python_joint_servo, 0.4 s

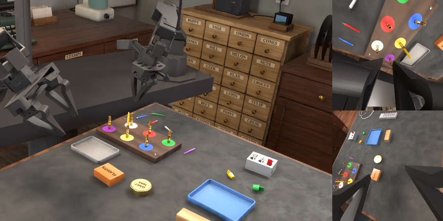R joints 20 9 98 29 40 147, 514 -233 202, 42 49 -77, 63 -77 -15, 66. L joints 46 23 86 19 67 -116, 342 85 123, -15 -27 -95, 43 -88 19, 19. Camera 1185 -601 597, -65 63 -42, 65 75 10
right.servo_j([0.355, 0.160, 1.711, 0.507, 0.702, 2.570])
right.gripper.move(0.066)
left.servo_j([0.811, 0.395, 1.507, 0.330, 1.161, -2.025])
left.gripper.move(0.019)

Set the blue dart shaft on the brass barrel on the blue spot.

left.servo_j([0.738, 0.311, 1.730, 0.521, 1.046, -1.453])
